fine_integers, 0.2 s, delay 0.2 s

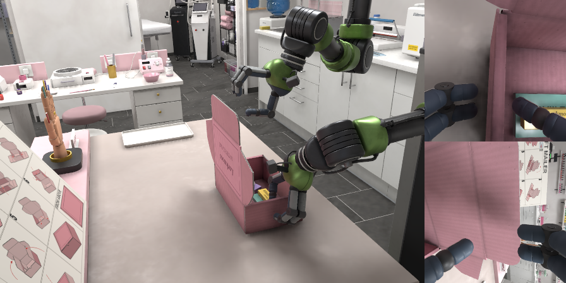R 553 -31 266, 89 -2 -46, 46 -1 89, 45, tips 0 -31 130, 12 31 131, -12 30 131. L 525 99 35, 42 -10 -90, -7 -99 8, 34, tips 0 26 129, 12 -26 130, -12 -25 131. Base. Camera 862 741 527, -27 -88 -39, -95 31 -5
55285,-3067,26570,15658,15309,9255,4481,0,-3130,12972,1151,3077,13083,-1151,3044,13052,52514,9859,3489,29751,-720,6639,3427,0,2588,12895,1151,-2570,13017,-1152,-2528,13065,0,0,0

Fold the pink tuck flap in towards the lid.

57305,-3121,26444,15660,15312,9253,4462,0,-3137,12965,1152,3031,13122,-1151,3005,13080,52528,9857,3509,29751,-723,6636,2049,0,1828,12969,1151,-1831,13091,-1152,-1761,13066,1,-5,2
